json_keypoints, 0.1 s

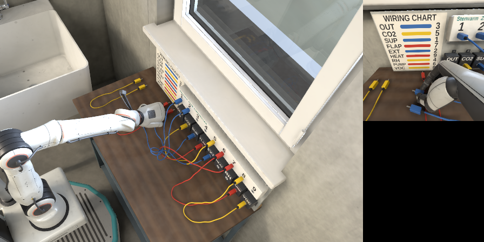R 657 134 18, 18 54 -82, 95 -32 0, 0, tips 25 51 175, 23 81 176, 9 62 94, -14 58 84, -30 58 76. Base. Camera 226 -631 1248, 35 43 -83, 83 -56 7
{"arm": {"points": [634.4, 68.2, 116.1, 647.1, 136.8, 17.9, 666.1, 130.4, 18.0], "thumb": [24.6, 50.8, 174.8], "index": [22.9, 81.3, 175.8], "middle": [8.9, 61.5, 94.2], "ring": [-13.7, 57.7, 83.9], "little": [-30.4, 57.9, 75.8]}, "base": [0.0, 0.0, 0.000]}

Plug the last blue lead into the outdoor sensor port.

{"arm": {"points": [631.7, 68.1, 136.2, 645.2, 136.4, 37.9, 664.1, 129.8, 37.9], "thumb": [23.7, 66.2, 169.6], "index": [24.9, 66.2, 170.8], "middle": [8.9, 61.4, 91.6], "ring": [-13.8, 58.4, 81.2], "little": [-30.1, 58.5, 74.0]}, "base": [0.1, 0.0, 0.000]}
